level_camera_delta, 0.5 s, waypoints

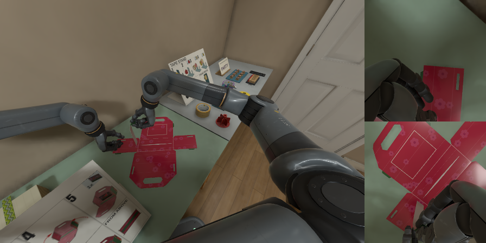R -210 385 371, -88 47 -6, 47 88 3, 0, tips 17 40 123, 24 53 125, 6 53 124, -14 43 56. L -300 483 343, 49 71 51, 49 -70 51, 12, tips 17 -32 123, 25 -61 124, 6 -61 124, -13 -40 67. Base. Head -16 46. Camera 564, 0 72 69, 100 0 0

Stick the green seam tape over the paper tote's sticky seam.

R504519499501501500500t501507498i500496499m500497499r500500500 L500500500500500500501t500500500i500500500m500500500r500500500
